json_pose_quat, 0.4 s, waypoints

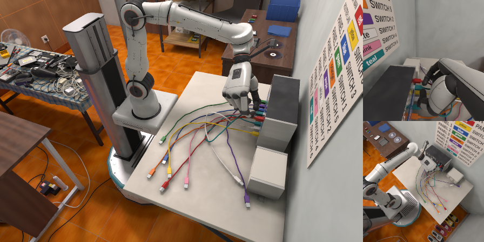R 635 -116 116, 50 -16 -85, -23 -97 4, 3, tips 23 49 155, 27 84 157, 9 64 89, -14 61 79, -31 60 72. Base. Camera 618 -735 698, -29 62 -73, 93 37 -5
{"arm": {"position": [0.635, -0.116, 0.116], "rotation": [0.052, 0.956, -0.108, 0.269], "gripper": 0.003, "thumb": [0.023, 0.049, 0.155], "index": [0.027, 0.084, 0.157], "middle": [0.009, 0.064, 0.089], "ring": [-0.014, 0.061, 0.079], "little": [-0.031, 0.060, 0.072]}, "base": [0.000, 0.000, 0.000]}

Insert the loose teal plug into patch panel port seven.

{"arm": {"position": [0.631, -0.117, 0.114], "rotation": [0.052, 0.956, -0.108, 0.268], "gripper": 0.006, "thumb": [0.024, 0.048, 0.155], "index": [0.025, 0.086, 0.157], "middle": [0.009, 0.063, 0.100], "ring": [-0.014, 0.059, 0.086], "little": [-0.030, 0.057, 0.080]}}
